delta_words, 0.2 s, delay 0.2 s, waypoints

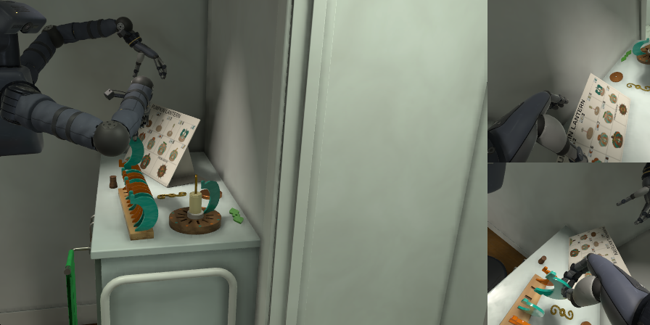R -366 401 1608, -1 100 5, -33 -5 94, 2, tips 15 38 124, 24 55 125, 6 55 125, -10 41 58, -21 40 53. L -386 230 1985, 1 100 0, -100 1 4, 96, tips 15 12 123, 21 -106 124, 4 -106 125, -13 -107 122, -28 -104 102. Base. Camera 1592, 1 28 96, 100 -5 0

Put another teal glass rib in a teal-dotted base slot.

R right 15 up 55 near 9 tipaway 0 close 2t502511496i499494498m500494497r500501498l500501498 L right 0 tipaway 0t500500500r500500500 B500500500
